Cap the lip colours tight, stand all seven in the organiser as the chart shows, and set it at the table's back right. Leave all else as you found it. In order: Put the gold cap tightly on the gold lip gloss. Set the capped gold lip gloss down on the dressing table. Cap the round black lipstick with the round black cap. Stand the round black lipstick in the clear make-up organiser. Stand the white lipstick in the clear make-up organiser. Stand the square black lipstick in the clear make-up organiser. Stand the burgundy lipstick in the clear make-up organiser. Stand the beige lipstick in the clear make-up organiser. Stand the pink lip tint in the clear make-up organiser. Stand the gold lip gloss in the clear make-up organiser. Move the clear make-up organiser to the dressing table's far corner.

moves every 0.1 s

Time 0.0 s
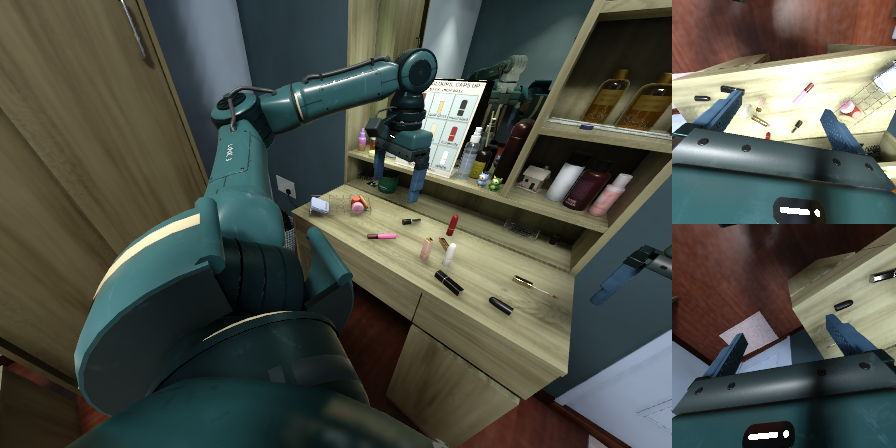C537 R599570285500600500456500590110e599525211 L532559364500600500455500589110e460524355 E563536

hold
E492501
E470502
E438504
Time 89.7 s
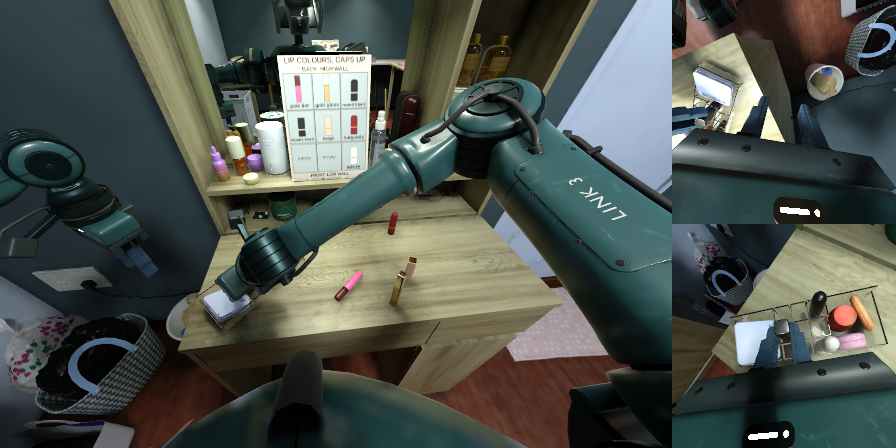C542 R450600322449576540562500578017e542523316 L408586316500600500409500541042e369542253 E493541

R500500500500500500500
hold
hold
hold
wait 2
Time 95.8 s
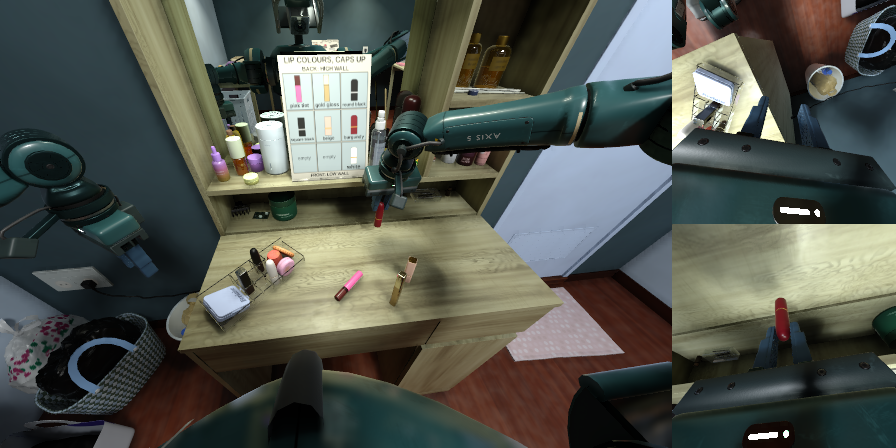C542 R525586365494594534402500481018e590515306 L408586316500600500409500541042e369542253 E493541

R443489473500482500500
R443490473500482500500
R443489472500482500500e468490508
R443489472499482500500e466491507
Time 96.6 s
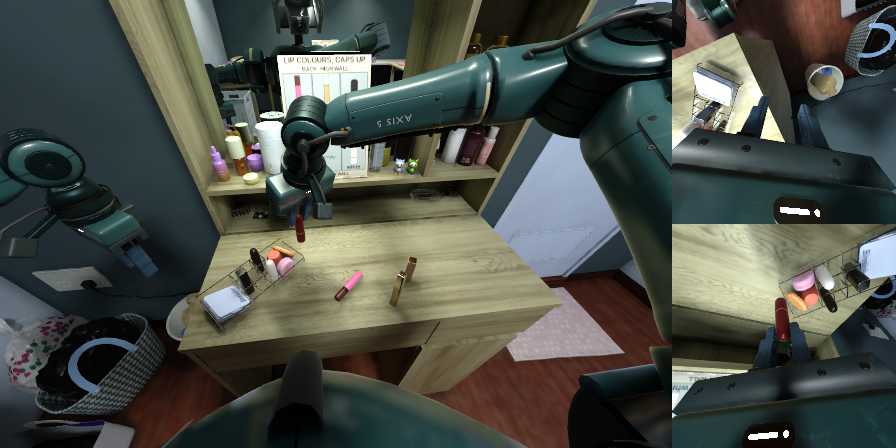C542 R479578342479594527422500437018e562510312 L408586316500600500409500541042e369542253 E493541

R445491473500483500500e459500501
R450494475500484501500e462503500
R467503484500489501500e474505500
R485511493
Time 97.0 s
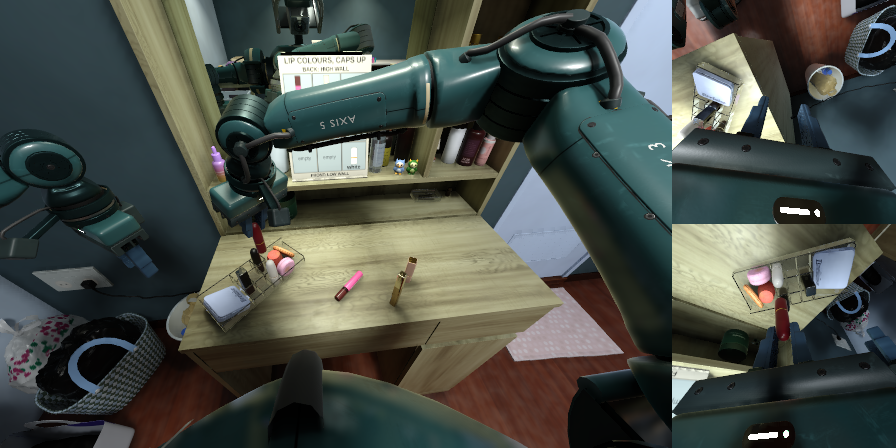C542 R458576332474594521438500422018e547511312 L408586316500600500409500541042e369542253 E493541

R496511499500499500500
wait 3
R500500500
hold
hold
R499506504
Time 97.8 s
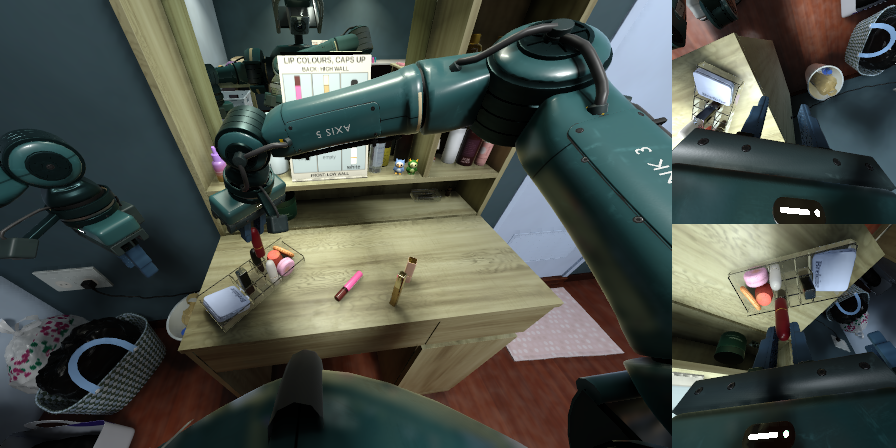C542 R458579332474594521438500421018e545512313 L408586316500600500409500541042e369542253 E493541

R497514507499501501500
R497523506
R499528502
R500526500
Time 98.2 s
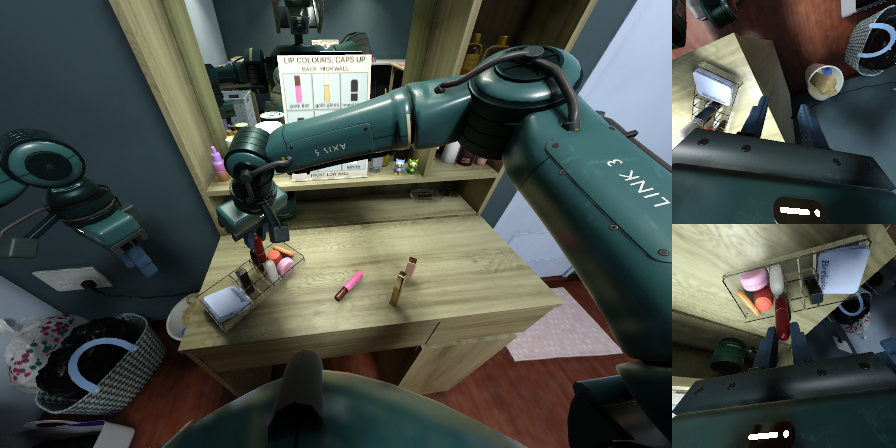C542 R457587334473594521437499422018e544517314 L408586316500600500409500541042e369542253 E493541

R500522500
R501523499
R501530500
R501535500
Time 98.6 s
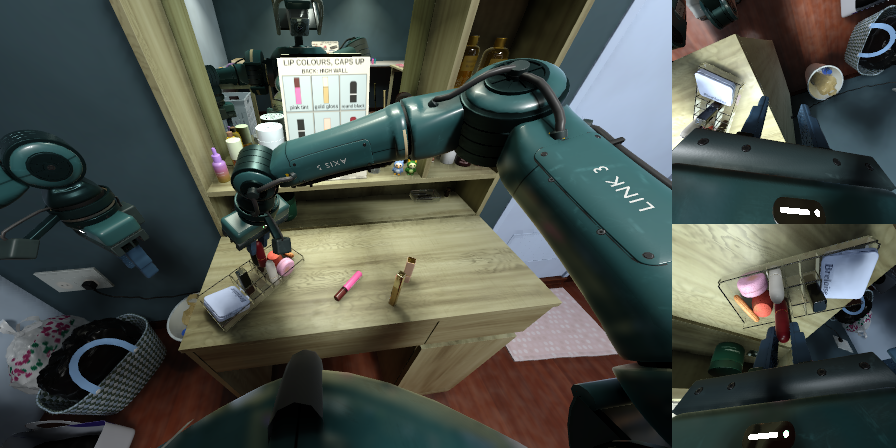C541 R456591335471593523437500422019e543519316 L408586316499600500409499541042e368542254 E493541

R501535500
R501532500
hold
hold
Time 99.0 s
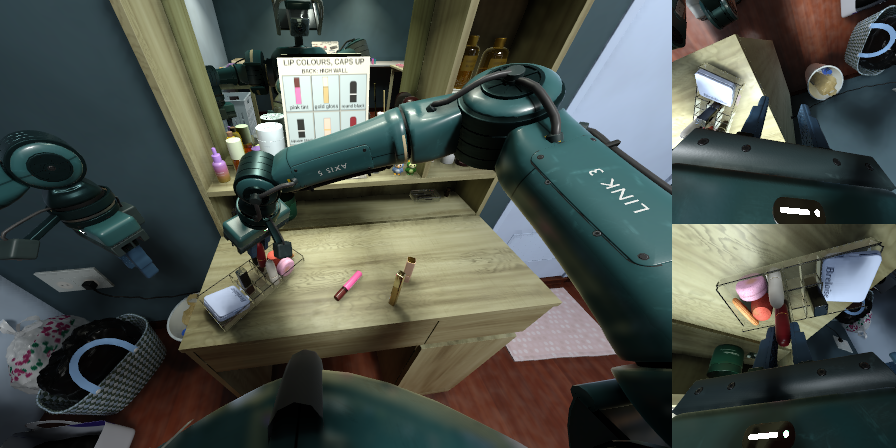C541 R456592335471593523437500422018e543520316 L408586316499600500409499541042e368542254 E493541

R500523501
R500518501
R500513501
R500509501
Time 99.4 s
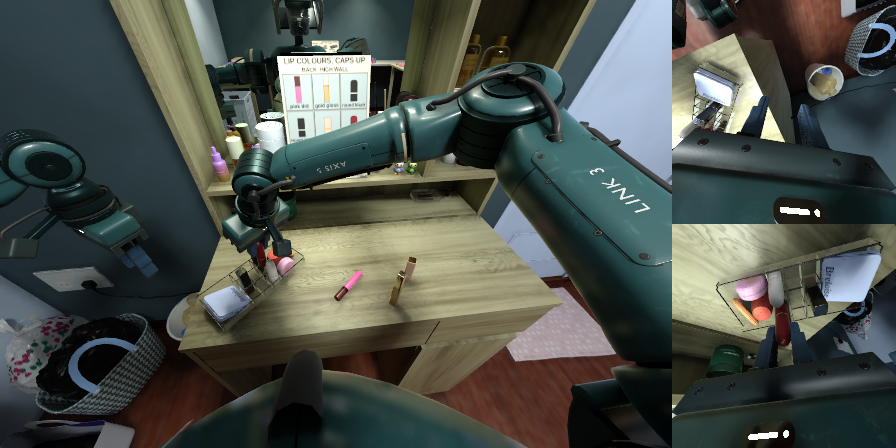C542 R456592334472593522437499422018e543520316 L408586316500600500409499541042e369542254 E493541

R500508501
hold
hold
R501508501
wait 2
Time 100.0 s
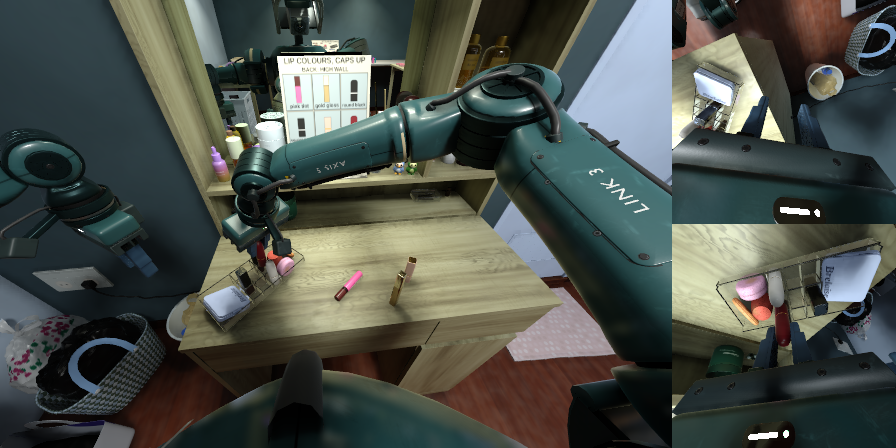C542 R456592334472594521438499422018e543520315 L408586316500600500409500541042e369542253 E493541

R501509500500501499500
R501511500
R501514500499501498500
R500501501500500500500
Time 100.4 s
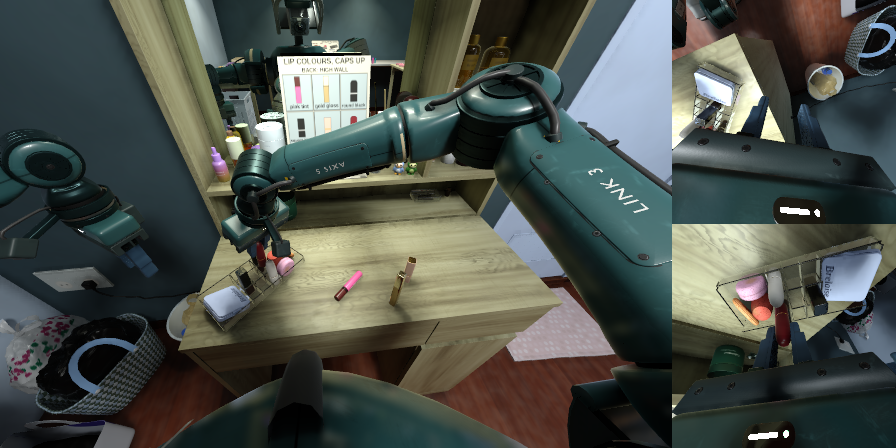C542 R456592335472594522437500423018e543520316 L408586316500600500409499541042e369542254 E493541

hold
R500501501499500499500
R500501500499500499500
hold
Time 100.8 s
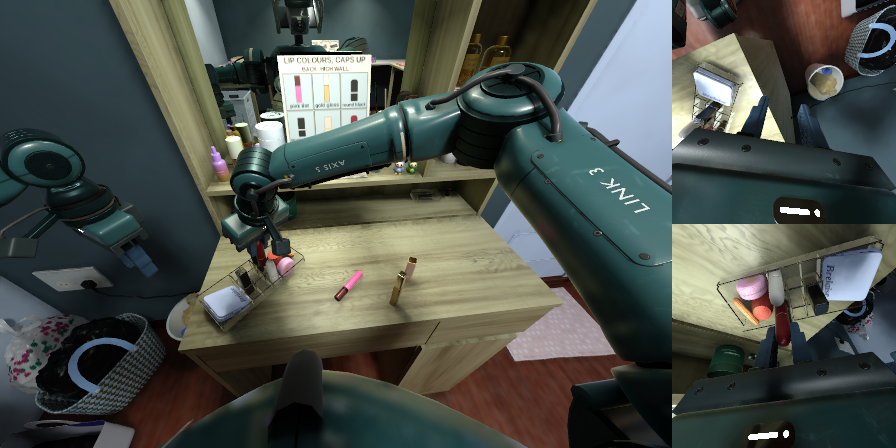C542 R457592334473594522437499422018e543520315 L408586316500600500409500541042e369542253 E493541

hold
R501497500
R501492500
R500492500500500499500
R500496500
